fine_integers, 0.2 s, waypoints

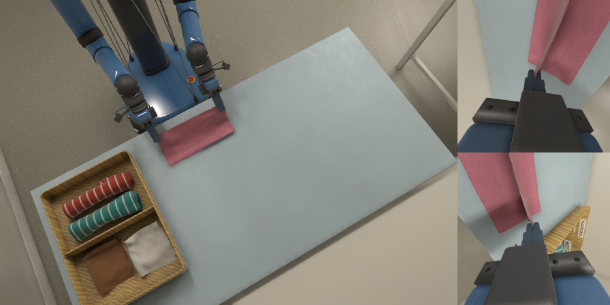R 597 -166 74, 71 0 -70, 70 0 71, 2. L 607 109 76, 71 0 -70, -70 0 -71, 2. Base. Camera 1169 -102 1318, -29 11 -95, 48 88 -4
59680,-16604,7408,17535,17554,7367,178,60731,10910,7556,-17548,17534,-7305,180,0,0,0

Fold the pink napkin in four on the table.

57629,-16614,5414,17718,17792,7024,26,58713,10899,5594,-17775,17770,-7015,171,7,1,0
